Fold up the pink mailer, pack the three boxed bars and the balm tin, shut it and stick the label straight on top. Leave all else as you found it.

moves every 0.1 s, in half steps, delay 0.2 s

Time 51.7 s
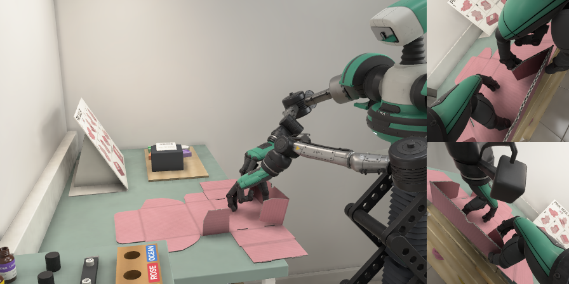C515 R533616559479597488414476454039t515520625i523576626m506571626r490540567l479539559e583572660 L525626532499600499596501473075t514499624i523408626m507408625r491460561l479460555e607571464

Rt501513497i500489498m500493497r500500498l500500499 Lt501499501r499499500
Rt502523493i499485497m499490495r500500497l500500497 Lr500500502l500500502
Rt501519495i499490498m499493497 Lt501500501
Rt501515496i499493499m500494499r500500497l501500497 Lt501501500i500499500r500500503l500501502
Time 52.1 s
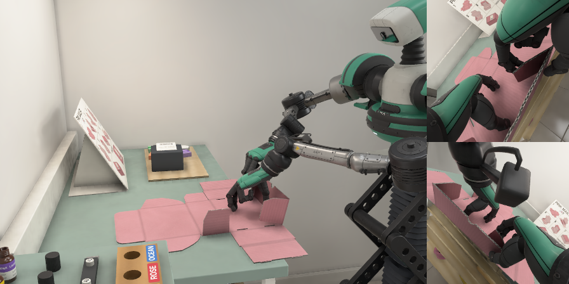C515 R534616558480597488414477454028t515525624i523571625m506564624r490540566l479539559e583572659 L525626532499600499596501473075t514498625i523408626m507408625r490459560l479459554e607571464

Ri500494499m500496500r500500497 Lm500499501l501501502
Rt500506499i500494499r500500497l501501498 Lr500500502
Rt501508498i500494499m500496499r500500497l500500498
Rt501507498i500497500m500497500r500500497l500500498 Li500499500
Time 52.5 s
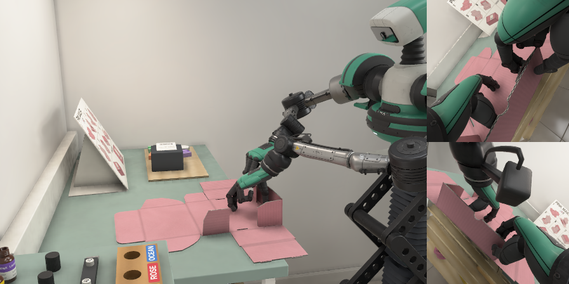C515 R534616558480597488414477454008t516537621i523564624m506557622r490540562l479539556e583572659 L525626532499600499596501473075t514498625i523408626m507408625r490460563l478461557e607571464

Rt500504499i500499500m500499500r500500499l500500499
Rt500501500i500500499m500501500r500500501l500500501 Ll500500501
Rt500499500i500501500m500502500 Lr500500501
Rt500498500i500502500m500503500
Ri500503500m500503500r500500501
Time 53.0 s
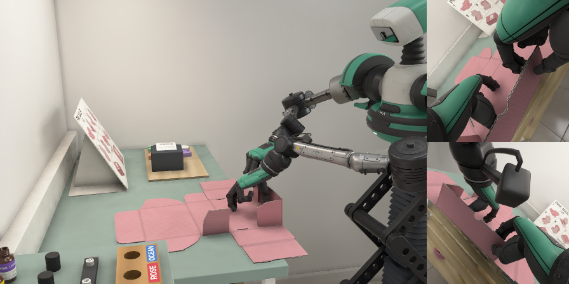C515 R534616558480597488414476454006t516537622i523561623m506555622r490540560l479540554e583572659 L525626532499600498596501473076t514498625i523407626m507408625r490460564l479461558e607571464

Rt500498500m500503500
Ri500502500
Rt499499499
hold
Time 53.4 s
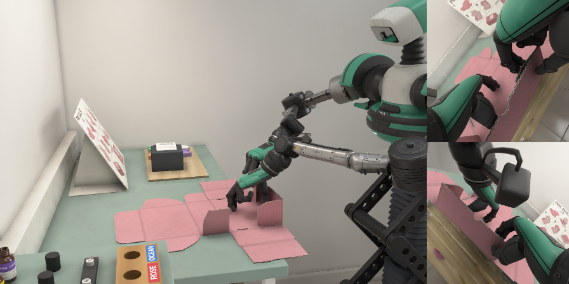C515 R534616558480597488414476454013t516534622i523565623m506559622r490540561l479540555e583572659 L525626532499600498596501473076t514498625i523407626m507408625r490460565l479461559e607571464

hold
R498492501t499499500i500501500m500501500
R495472504
R493452505t499496501i500504501m500506501r500500501l501500501
